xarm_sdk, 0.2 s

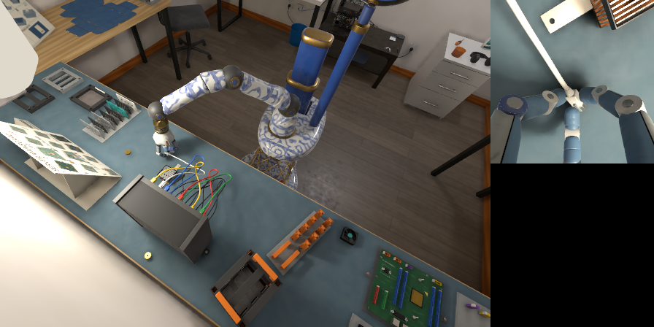R 504 -433 23, 13 1 -99, 47 -88 6, 16, tips 0 -16 145, 15 8 146, -13 7 145. Base. Camera 919 126 953, -49 -18 -85, -44 89 7
arm.set_servo_cartesian([503.9, -433.1, 22.7, 176.8, -6.6, 28.4])
arm.set_gripper_position(94)
arm.move_thumb(0.0, -15.6, 145.2)
arm.move_index(15.2, 8.4, 146.0)
arm.move_middle(-12.7, 7.2, 144.5)
base.move(0.0, 0.0, 0.0)

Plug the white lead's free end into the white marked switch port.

arm.set_servo_cartesian([487.7, -444.4, 20.4, 176.8, -6.6, 25.4])
arm.set_gripper_position(5)
arm.move_thumb(0.0, -12.8, 144.1)
arm.move_index(7.4, 2.5, 141.4)
arm.move_middle(-10.8, 8.5, 144.3)
base.move(-0.2, 0.0, 0.0)
